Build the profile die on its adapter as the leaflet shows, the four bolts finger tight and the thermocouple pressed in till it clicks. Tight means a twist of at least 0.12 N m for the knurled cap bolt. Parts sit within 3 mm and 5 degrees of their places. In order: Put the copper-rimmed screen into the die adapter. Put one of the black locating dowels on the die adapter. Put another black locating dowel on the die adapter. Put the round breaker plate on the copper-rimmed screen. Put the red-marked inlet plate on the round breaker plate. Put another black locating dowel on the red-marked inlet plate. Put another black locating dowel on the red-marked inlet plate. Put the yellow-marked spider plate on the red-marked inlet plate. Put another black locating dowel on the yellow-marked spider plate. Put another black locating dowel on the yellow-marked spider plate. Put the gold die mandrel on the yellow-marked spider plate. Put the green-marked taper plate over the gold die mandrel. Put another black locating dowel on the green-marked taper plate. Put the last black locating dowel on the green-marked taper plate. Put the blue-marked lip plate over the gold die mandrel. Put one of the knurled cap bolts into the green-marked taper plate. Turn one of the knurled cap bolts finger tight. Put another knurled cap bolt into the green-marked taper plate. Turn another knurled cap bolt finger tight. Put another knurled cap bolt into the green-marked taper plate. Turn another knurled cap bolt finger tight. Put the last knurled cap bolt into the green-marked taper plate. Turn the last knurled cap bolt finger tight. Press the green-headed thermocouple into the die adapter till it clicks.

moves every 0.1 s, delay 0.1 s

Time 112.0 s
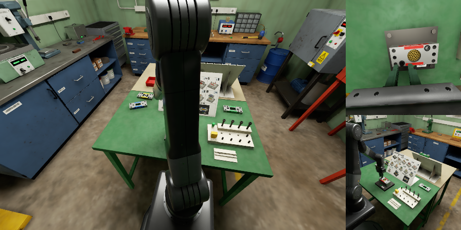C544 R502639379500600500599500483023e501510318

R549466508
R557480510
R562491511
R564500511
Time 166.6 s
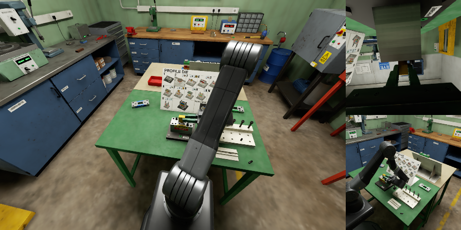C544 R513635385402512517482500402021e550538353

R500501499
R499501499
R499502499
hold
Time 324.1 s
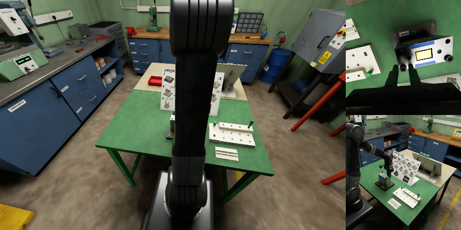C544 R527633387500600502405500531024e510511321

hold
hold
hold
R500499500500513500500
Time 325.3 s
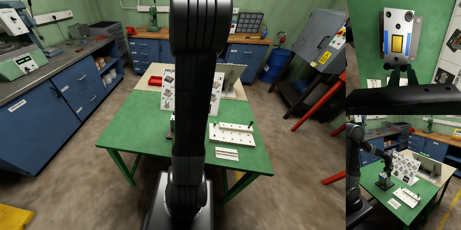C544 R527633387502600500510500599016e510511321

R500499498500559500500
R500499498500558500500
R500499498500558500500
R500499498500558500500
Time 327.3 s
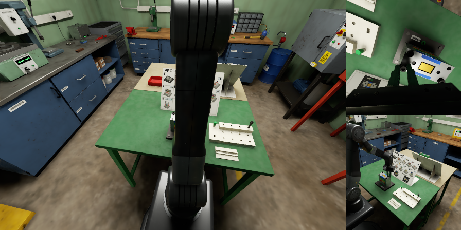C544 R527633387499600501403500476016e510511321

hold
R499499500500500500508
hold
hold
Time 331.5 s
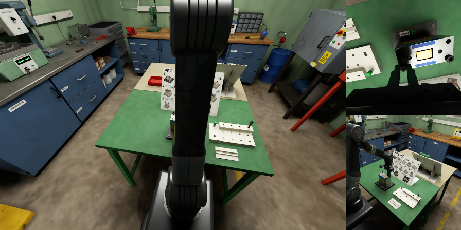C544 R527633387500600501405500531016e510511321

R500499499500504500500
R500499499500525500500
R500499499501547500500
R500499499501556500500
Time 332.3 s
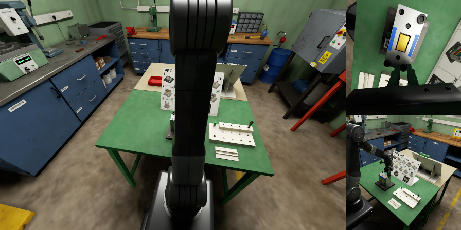C544 R527633387502600500489500599016e510511321

R500499499500558500500
R500499499500558500500
R500499498500559500500
R500499498500559500500
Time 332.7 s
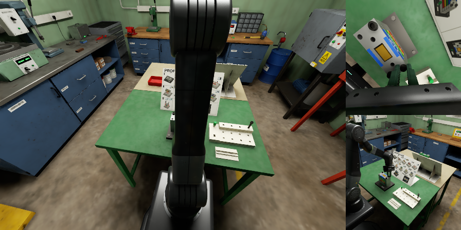C544 R527633387501600499570500572016e510511322

R500499498500558500500
R500499498500558499500
R500499499500558499500
R500500499500558500500
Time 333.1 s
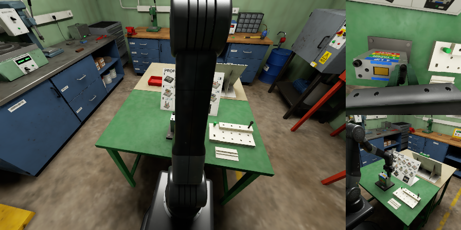C544 R527633387500600498600500502016e510511322

R499500499501559500500
R499500499501559500500
R499500499500558500500
R500500499500558500500
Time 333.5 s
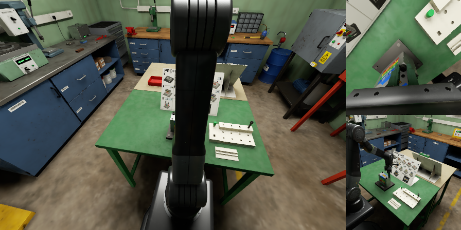C544 R527633387499600499564500424016e510511322

R500500499501558500500
R500500499501558500500
R500500499500559500500
R500500499500559500500
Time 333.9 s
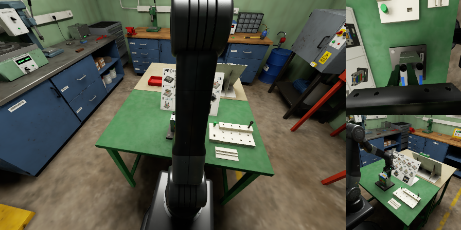C544 R527633387499600500471500404016e510511322

R500500499501558500500
R500500499501558500500
R500500499500554500500
R500499499500534500500
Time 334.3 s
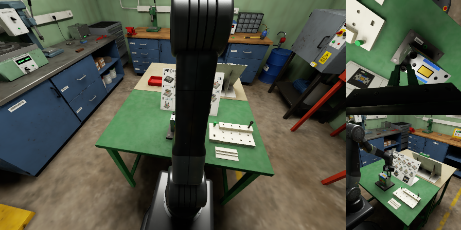C544 R527633387499600502408500462016e510511321

R500499499500512500500
hold
hold
R500499499500500500515
R500499499500500500508
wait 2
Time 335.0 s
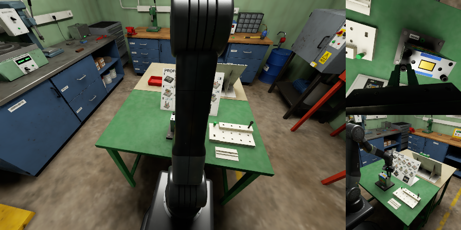C544 R527633387499600501402500481016e510511321

hold
hold
R500500499500488500500
R499500499500466500500
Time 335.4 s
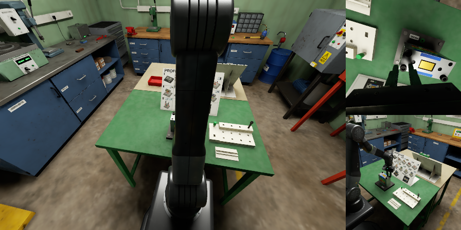C544 R527633387499600501402500481024e510511321

R499500499500451500500
R500499499500447500500
R500499499500446500500
R500500499500446500500
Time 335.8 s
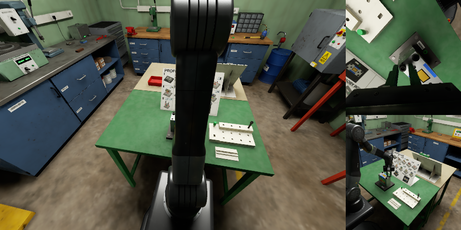C544 R527633387499600501433500426024e510511321

R500500499500447500500
R500499499499447500500
R500499499499446500500
R500500499500446500500
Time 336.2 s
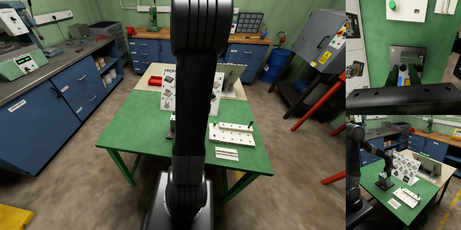C544 R527633387499600500508500400024e510511322

R501500499500446500500
R501500499500446500500
R500500499500447500500
R500499499499447500500
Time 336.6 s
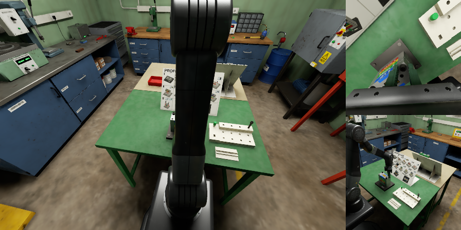C544 R527633387499600499579500438024e510511322

R500499499499446500500
R500500500500446500500
R500500500500447500500
R500499499500447500500
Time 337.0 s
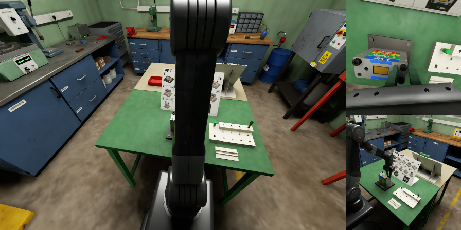C544 R527634387501600498599500515024e510511322

R500499499500458500500
R500499499500480500500
hold
hold
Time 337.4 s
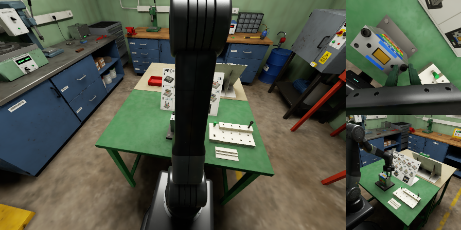C544 R527633387501600499574500567024e510511322

R500500499500500500476
hold
hold
hold
hold
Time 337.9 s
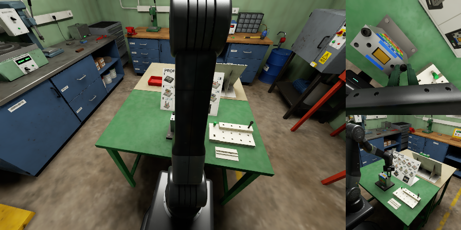C544 R527633387501600499574500567016e509511322

hold
R500500499500504500500
R500500499500523500500
R500500499500544500500
R500500499500553500500
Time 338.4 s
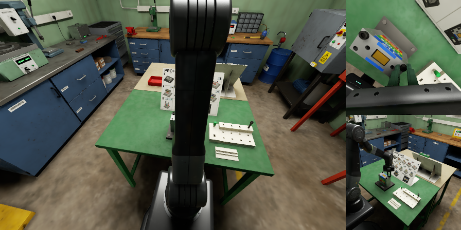C544 R527633387501600499583500555015e510511322

R500500499500554500500
R500500499500554500500
R500500499500554500500
R500500499501554500500
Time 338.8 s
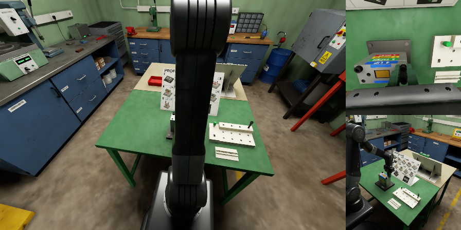C544 R527633387500600498597500477015e510511323

R500500499501554500500
R500500499500554500500
R500500499500554500500
R500500499500554500500
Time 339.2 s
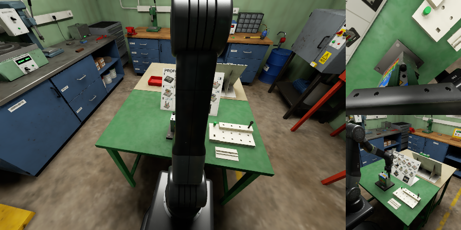C544 R527634387499600499550500413015e510511322

R500500499500554500500
R500500499500549500500
R500499499500543500500
R500499499500540500500
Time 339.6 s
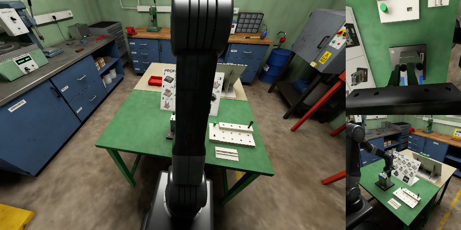C544 R527634387498600500474500404015e510511322

R500499499500540500500
R500499499500540500500
R500499499500540499500
R500500499500540499500
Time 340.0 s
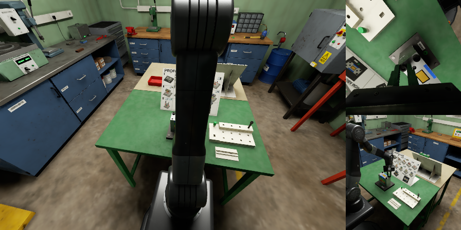C544 R527634387498600501429499430016e510511322

R500500499501537500500
R500500499501524500500
R500499499500509500500
hold
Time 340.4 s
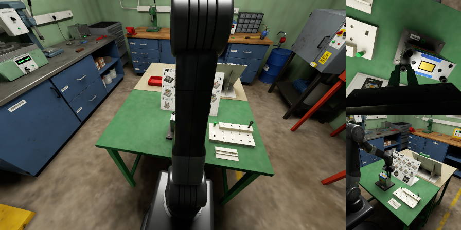C544 R527634387500600502402500479015e510511321

hold
R499499499500500500515
R499499499500500500509
hold
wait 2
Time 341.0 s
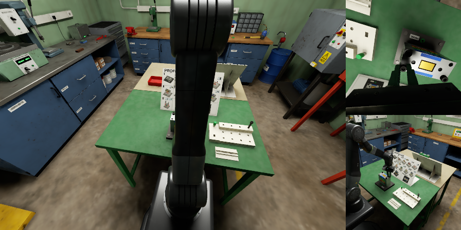C544 R527634387500600501402500481015e510511321

hold
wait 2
R503491499500498500500
R507481499500494500500
R518474498500482500500
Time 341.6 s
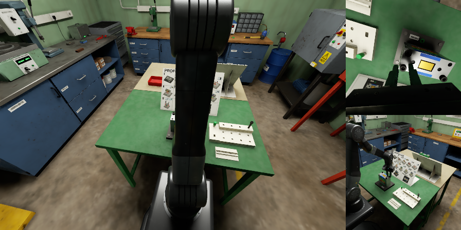C544 R527632387500600501402500479024e510510320

R530474498500470500500
R537481497500464500500
R539489497499462500500
R539494498499461500500
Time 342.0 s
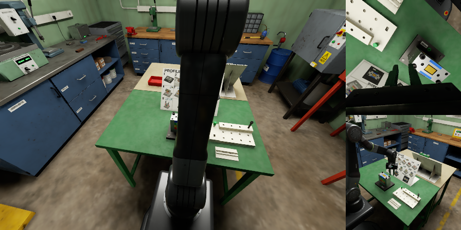C544 R539622386499600502418500443024e513509315

R539497498500461500500
R539499497500461499500
R539501497500461499500
R539502497500461499500
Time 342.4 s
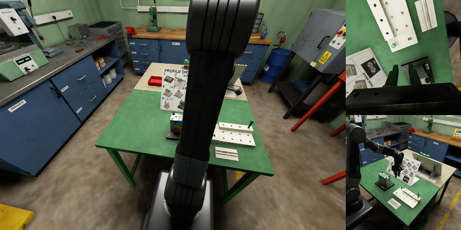C544 R556620385498600501463500407024e519510318

R539502498500461499500
R538502497499461499500
R538502497500461500500
R538502497500461500500
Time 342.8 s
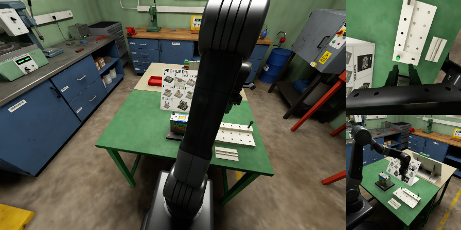C544 R573621384499600499522500402024e526513323

R538502497500461499500
R538504498500461499500
R538506497500461500500
R538508497500461500500
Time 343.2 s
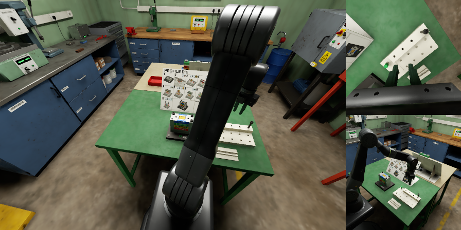C544 R591623384499600499573500431024e535516327

R538511497500461499500
R537517498500462499500
R534522498500465500500
R526527498501473500500
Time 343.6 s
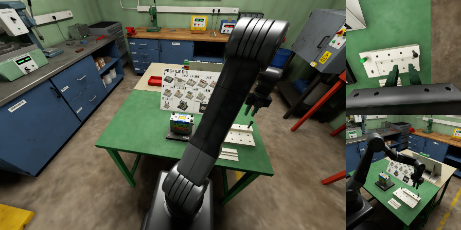C544 R606627383500600499597500476024e546523333

R517530498501482499500
R507526498500491499500
R501519499
R499509499
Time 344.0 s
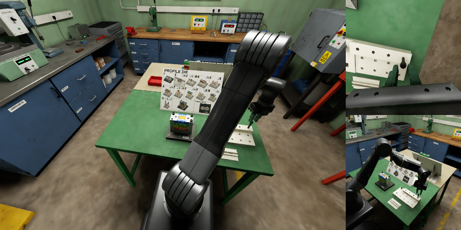C544 R616641382500600500599500513024e554529338

hold
hold
hold
hold
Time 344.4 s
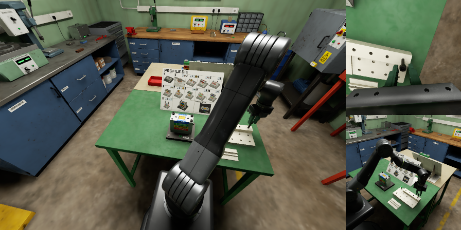C544 R616644382500600499599500513024e555530339

hold
R498499500
hold
R498499499
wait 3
R499499499500499500476
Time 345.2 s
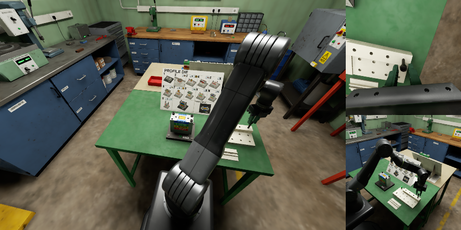C544 R616644382500600500599500513024e555530339

hold
hold
hold
hold
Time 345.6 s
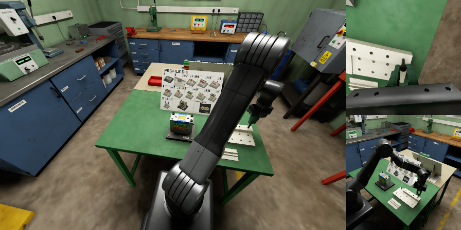C544 R616644382500600499599500514016e555530339

hold
R499493500
R499483500
R498467499
R497450499500499500500
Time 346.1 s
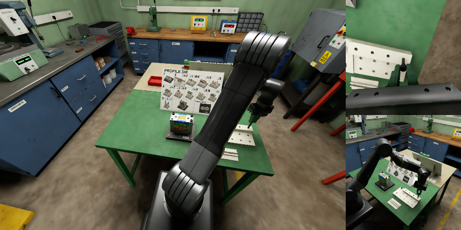C544 R616642382500600499599500513015e554529337

R489440499500493500500
R476442499500483500500
R462451500500473500500
R452462499500465500500
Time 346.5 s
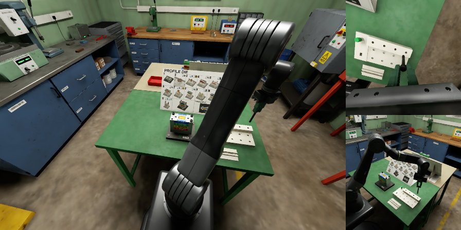C544 R613620382500600500598500522015e544520329

R447471499500461500500
R445479499500460501500
R445485499500459501500
R445489499500459500500
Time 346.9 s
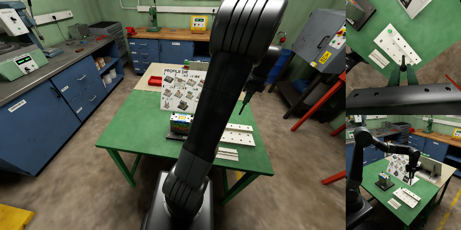C544 R589604382501600500567500574015e529512319

R444492499500459500500
R444495499499459500500
R445496500499460501500
R446497500500460501500
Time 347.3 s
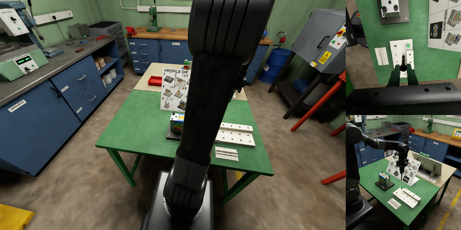C544 R565600382501600500510500599015e518508309

R446499500500459501500
R445499499500459501500
R445499499500459501500
R445499500500459501500
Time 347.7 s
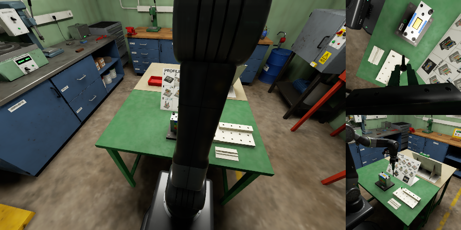C544 R541599382501600500450501587015e512506301

R445500500500460501500
R445500500500460501500
R446500500500460501500
R447502500500460501500
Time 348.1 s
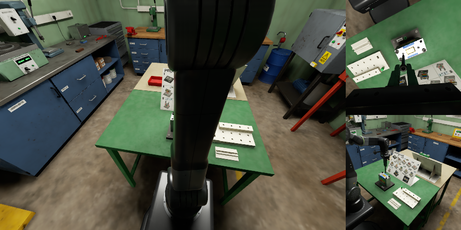C544 R517599382501600500409501541015e508506297

R456508500500468501500
R473515500500481501500
R488514501500491501500
R497507501
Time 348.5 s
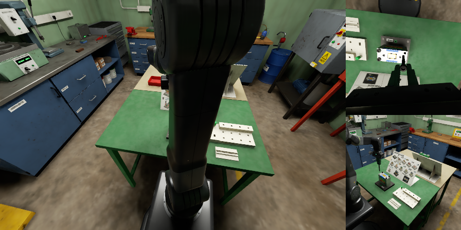C544 R499603382500600500400500496015e506506298

R500501500
R500499499500500500500
hold
R500504500
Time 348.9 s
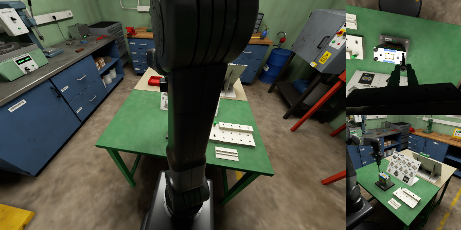C544 R498604382500600500400500493015e506506299

R501511500501500500500
R501515500
R500515499501500499500
R500513499
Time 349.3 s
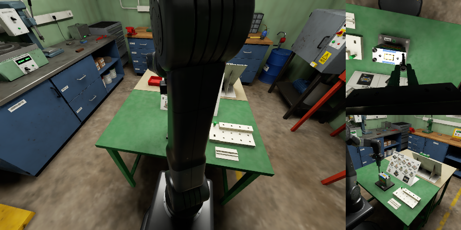C544 R498609382500600501400500493015e505506300

R501510499
R501506500
R500503500
hold
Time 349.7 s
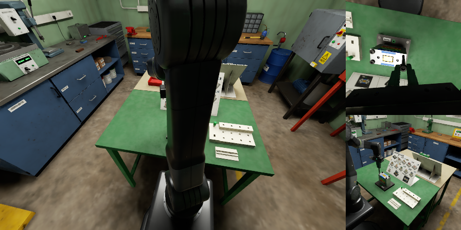C544 R498613382501600502400501493015e505506303

hold
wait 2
R501499499
R502500499
hold
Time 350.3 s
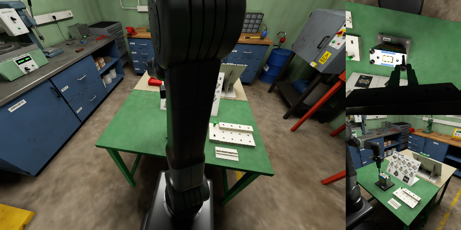C544 R498614382501600502400501493015e505506303

hold
hold
R500508500
R500517500
R500524500
